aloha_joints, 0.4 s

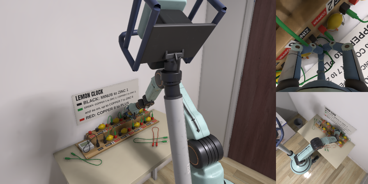R joints 19 31 96 96 36 -128, 658 -89 106, 74 33 -58, 49 32 81, 3, tips 0 -6 126, 11 4 133, -11 3 133. Torso joints 195. Base. Camera -300 563 697, 72 -60 -34, -65 -76 -4
[0.333, 0.536, 1.680, 1.679, 0.627, -2.235, 0.02, 0.000, -0.006, 0.126, 0.011, 0.004, 0.133, -0.011, 0.003, 0.133, 0.195, 0.000, 0.000, 0.000]

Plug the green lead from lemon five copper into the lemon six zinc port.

[0.331, 0.545, 1.669, 1.677, 0.626, -2.231, 0.00, 0.000, -0.005, 0.126, -0.003, -0.001, 0.122, 0.003, -0.002, 0.123, 0.195, 0.000, 0.000, 0.000]
